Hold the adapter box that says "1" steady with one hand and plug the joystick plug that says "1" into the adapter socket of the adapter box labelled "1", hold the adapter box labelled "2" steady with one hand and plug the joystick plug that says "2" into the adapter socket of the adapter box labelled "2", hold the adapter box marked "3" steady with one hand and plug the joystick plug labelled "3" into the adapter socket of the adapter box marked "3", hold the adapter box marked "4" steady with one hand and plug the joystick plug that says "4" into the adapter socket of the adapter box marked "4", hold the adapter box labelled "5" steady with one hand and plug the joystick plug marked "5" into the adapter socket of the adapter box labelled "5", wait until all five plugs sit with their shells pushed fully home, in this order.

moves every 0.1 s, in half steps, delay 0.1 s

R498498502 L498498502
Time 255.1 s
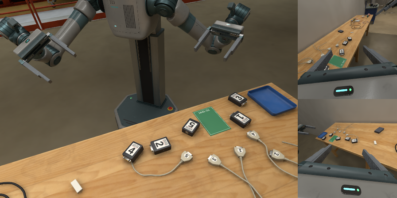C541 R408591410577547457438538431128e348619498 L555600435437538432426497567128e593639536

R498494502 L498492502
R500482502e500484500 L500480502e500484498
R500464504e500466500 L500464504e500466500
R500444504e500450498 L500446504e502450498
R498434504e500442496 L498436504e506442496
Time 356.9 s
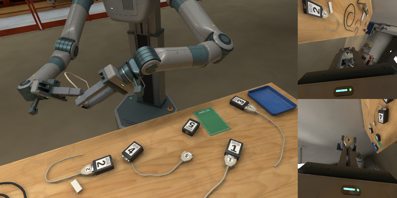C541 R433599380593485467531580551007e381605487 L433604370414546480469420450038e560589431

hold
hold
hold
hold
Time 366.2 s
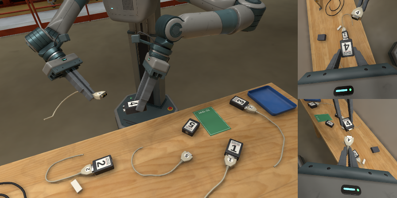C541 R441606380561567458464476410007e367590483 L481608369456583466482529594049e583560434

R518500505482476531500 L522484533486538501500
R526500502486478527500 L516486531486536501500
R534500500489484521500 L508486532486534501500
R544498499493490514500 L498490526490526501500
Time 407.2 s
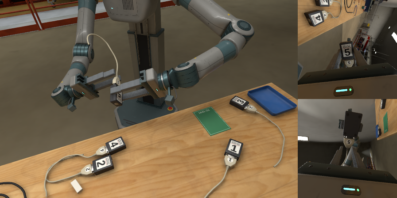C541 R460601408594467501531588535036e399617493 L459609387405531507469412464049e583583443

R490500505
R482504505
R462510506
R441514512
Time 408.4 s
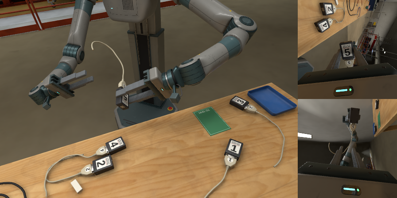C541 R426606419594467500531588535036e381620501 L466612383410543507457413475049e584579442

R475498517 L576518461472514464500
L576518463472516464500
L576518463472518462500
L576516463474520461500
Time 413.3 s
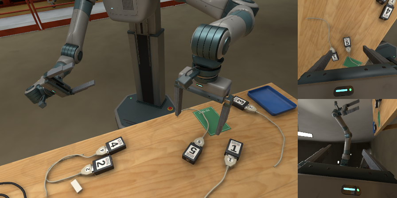C541 R422606421594467500531588535128e378621504 L528614352499600499421499561128e573557426

hold
hold
hold
hold
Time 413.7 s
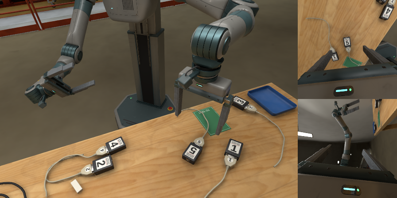C541 R422606421594467500531588535128e378621504 L528614352499600499421500561128e573557426

hold
hold
hold
hold
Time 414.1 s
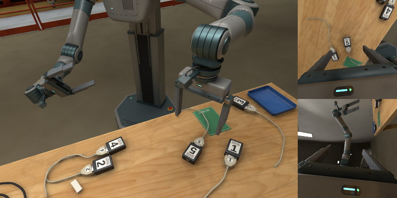C541 R422606421594467500531588535128e378621504 L528614352499600499421500561128e573557426

hold
hold
hold
hold
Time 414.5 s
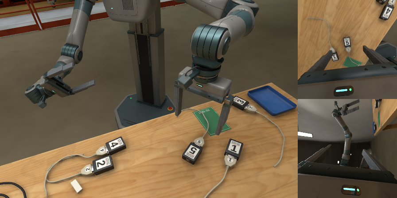C541 R422606421594467500531588535128e378621504 L528614352499600499421500561128e573557426

done
